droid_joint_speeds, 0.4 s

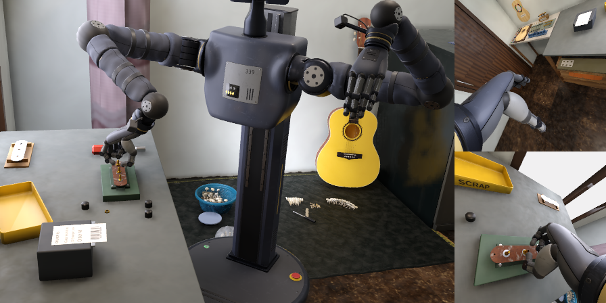R joints 107 31 -121 113 82 -99 159, 467 -209 57, 0 0 -100, 17 -98 0, 7, tips 18 31 107, 18 63 108, 6 43 74, -10 40 66, -22 39 59. L joints 18 92 30 117 97 -99 29, 374 410 346, 0 0 -100, -100 0 0, 96, tips 15 12 123, 21 -106 124, 4 -106 125, -13 -107 122, -28 -104 102. Torso joints 587. Camera 1607 669 740, -83 -39 -40, -45 89 6

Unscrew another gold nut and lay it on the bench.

[-0.10, -0.02, -0.04, -0.02, -0.09, 0.05, 0.04, 0.92, 0.000, 0.000, 0.000, 0.000, 0.000, 0.000, 0.000, 0.000, 0.000, 0.000, 0.000, 0.000, 0.000, 0.000, 0.000, 0.00, 0.00, 0.00, 0.00, 0.00, 0.00, 0.00, 0.00, 0.000, 0.000, 0.000, 0.000, 0.000, 0.000, 0.000, 0.000, 0.000, 0.000, 0.000, 0.000, 0.000, 0.000, 0.000, 0.000]
